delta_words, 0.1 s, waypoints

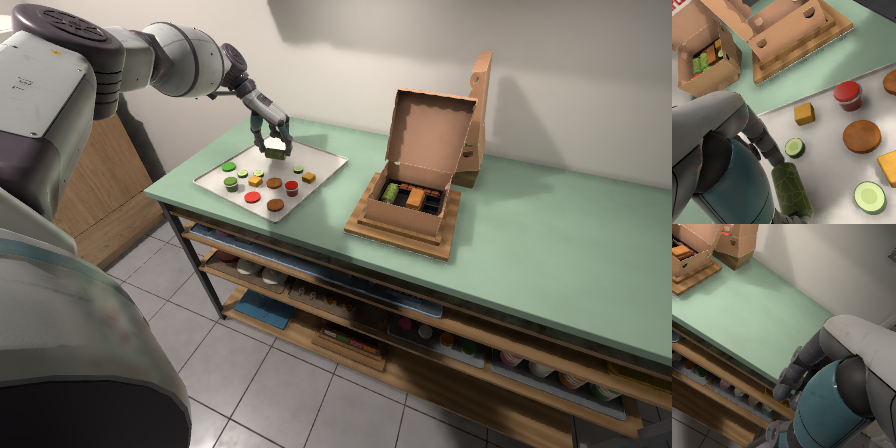R 433 247 7, 0 100 0, 37 0 93, 22, tips 21 36 153, 30 80 154, 6 79 154. L -187 477 827, 1 100 -1, -97 1 26, 39, tips 22 -16 153, 22 -98 155, 9 -55 81. Base. Head 44 44. Camera 539, 0 69 72, 100 0 0

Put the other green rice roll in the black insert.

R right 0 tipaway 0t500500500m500500500 L right 42 up 52 near 28 ccw 9 close 14t501494500i501506500m500500500 B499500500 E498496
